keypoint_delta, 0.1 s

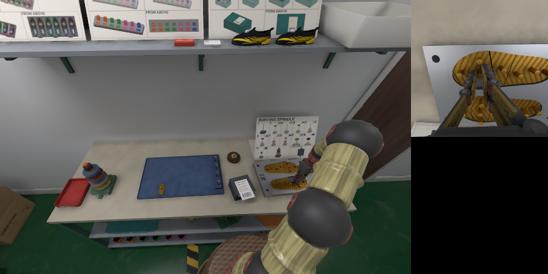R 563 898 506, 0 100 0, -99 0 -13, 10. Base. Camera 951, 0 72 70, 100 0 0

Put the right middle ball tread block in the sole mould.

R500501500512501501490501499 B500500500
